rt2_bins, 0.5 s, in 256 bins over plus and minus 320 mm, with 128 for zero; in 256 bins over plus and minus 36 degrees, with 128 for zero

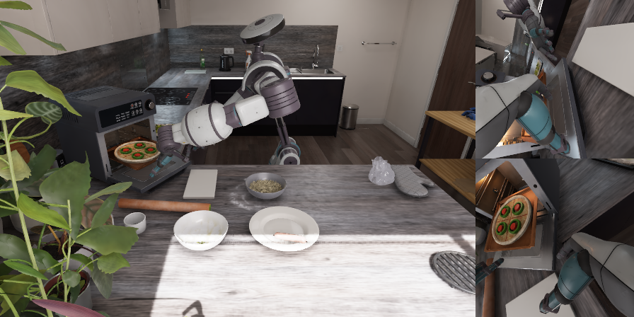R 393 316 106, 1 85 -53, 74 -36 -57, 72, tips 21 -5 153, 21 121 154, 9 54 93. L 511 558 121, 58 -2 -81, 3 100 0, 72, tips 22 5 154, 21 -122 154, 9 -55 93. Base. Camera 52 1705 737, 8 -90 -43, -100 -8 0

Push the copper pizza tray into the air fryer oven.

0 128 128 128 128 128 128 101 128 128 128 128 128 128 128 128 128 144 120 130 128 128 128 100 128 128 128 128 128 128 128 128 128 128 128 128
